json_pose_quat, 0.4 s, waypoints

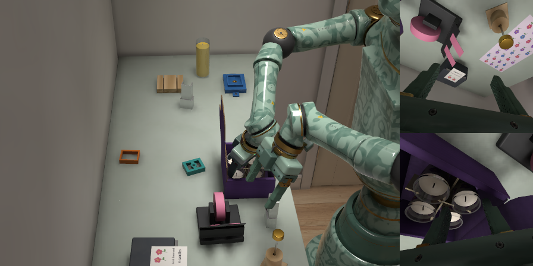R 506 30 80, 23 -23 -94, 72 69 1, 52. L 485 266 235, 40 15 -90, -35 94 0, 85. Base. Camera 686 1130 1170, -5 -76 -65, -100 6 0
{"right": {"position": [0.506, 0.030, 0.080], "rotation": [0.156, 0.386, 0.907, -0.063], "gripper": 0.052}, "left": {"position": [0.485, 0.266, 0.235], "rotation": [0.215, -0.173, 0.961, 0.038], "gripper": 0.085}, "base": [0.000, 0.000, 0.000]}

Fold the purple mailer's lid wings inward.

{"right": {"position": [0.466, 0.030, 0.139], "rotation": [0.169, 0.299, 0.938, -0.047]}, "left": {"position": [0.482, 0.221, 0.242], "rotation": [0.222, -0.042, 0.974, 0.008], "gripper": 0.110}}
